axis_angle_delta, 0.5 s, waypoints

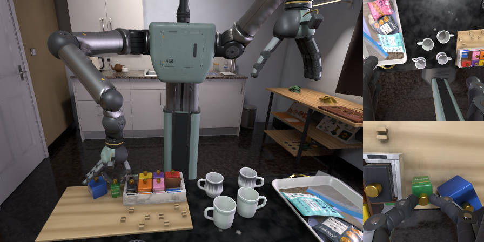R 494 -228 832, 2 -7 -100, 26 -96 7, 15, tips 0 -17 145, 23 101 130, 0 15 147, -23 99 133. L 567 291 1255, 0 0 -100, 0 -100 0, 126, tips 0 76 145, 23 -74 147, 0 -74 147, -23 -74 147. Base. Camera 1136 40 1322, -93 -3 -35, -4 100 2

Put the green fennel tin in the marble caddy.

right position: 0.0 0.0 1.1; rotation: 0.04 -0.18 0.98 0.5; gripper: 0.0; thumb: 0.0 1.2 -0.4; index: 0.0 -1.0 0.8; middle: 0.0 -1.7 -0.8; ring: 0.0 -0.7 0.5
left position: 0.0 0.0 0.0
base: 0.0 0.0 0.0
